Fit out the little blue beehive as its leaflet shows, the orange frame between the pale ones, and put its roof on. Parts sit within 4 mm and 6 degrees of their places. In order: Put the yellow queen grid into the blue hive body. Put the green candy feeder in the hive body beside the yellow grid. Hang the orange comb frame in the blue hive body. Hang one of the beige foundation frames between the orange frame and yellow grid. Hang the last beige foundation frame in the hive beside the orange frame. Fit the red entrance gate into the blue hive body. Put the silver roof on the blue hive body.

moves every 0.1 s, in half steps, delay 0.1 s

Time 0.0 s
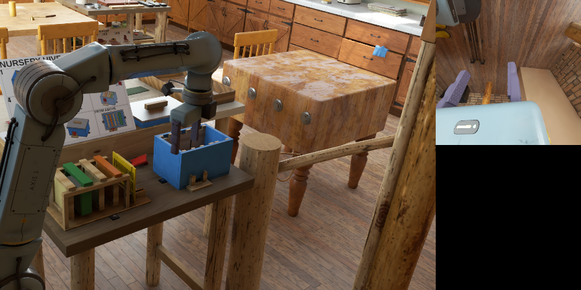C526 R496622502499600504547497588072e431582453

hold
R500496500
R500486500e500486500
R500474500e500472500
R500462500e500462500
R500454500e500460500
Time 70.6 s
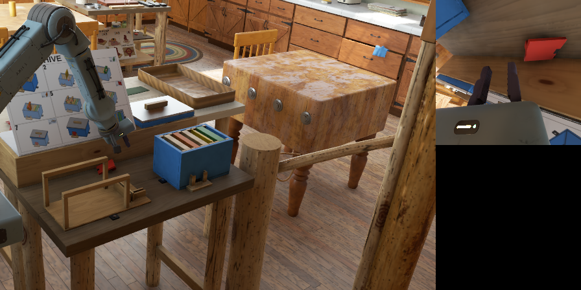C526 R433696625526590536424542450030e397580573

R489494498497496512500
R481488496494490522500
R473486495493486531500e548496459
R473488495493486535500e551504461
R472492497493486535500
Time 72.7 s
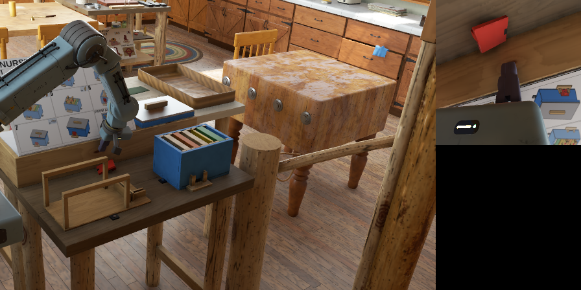C526 R419695622462590521425484436000e420588560

R501528498
R502538497
R502544497
R502544497
R512530496
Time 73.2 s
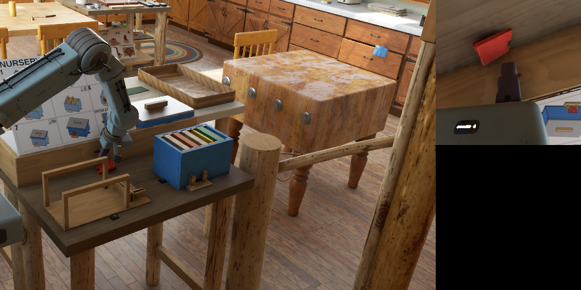C526 R419705621462590521425484436000e424596562

R525516494
R536506494
R541502494
R545502495
R541506494
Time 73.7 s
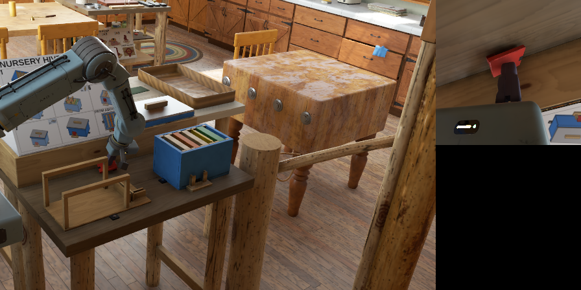C526 R426707620462590521425484436000e427599561

R531504495
R521500496501500498530
R504496500
R495490501500500500500
R493474500
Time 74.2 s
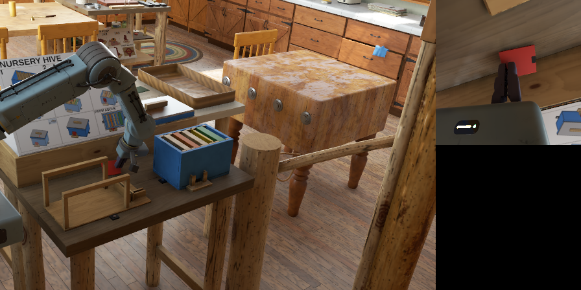C526 R433708619463590522425484436007e429601559

R497460501
R500454500
R500458500
R500470500
R500482500
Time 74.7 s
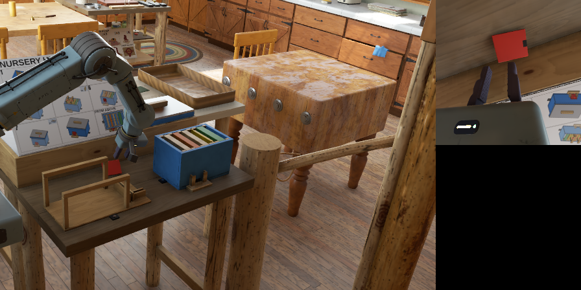C526 R432697619463590522425484436030e426593556

R502492501
hold
R500500500
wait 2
R497490498500502500470
R493480496500506500500
